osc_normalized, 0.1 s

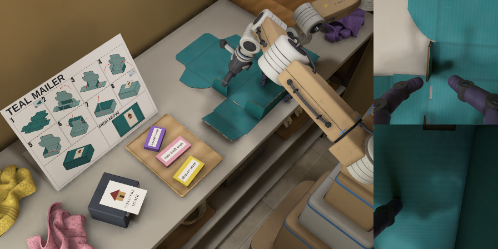R 430 -26 17, 2 19 -98, -100 2 -2, 83, tips 0 -50 146, 0 50 146. L 543 98 95, 28 -2 -96, 12 -99 5, 31, tips 0 24 146, 0 -24 147. Base. Camera 6 889 1150, 39 -43 -81, -73 -69 1

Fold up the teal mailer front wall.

[0.002, -0.001, -0.001, 0.000, 0.000, 0.000, -0.08, 0.000, 0.000, 0.000, 0.000, 0.000, 0.000, 0.024, 0.003, -0.065, 0.007, -0.006, -0.018, 0.52, 0.000, 0.000, 0.000, 0.000, 0.000, 0.000, 0.000, 0.000, 0.000]
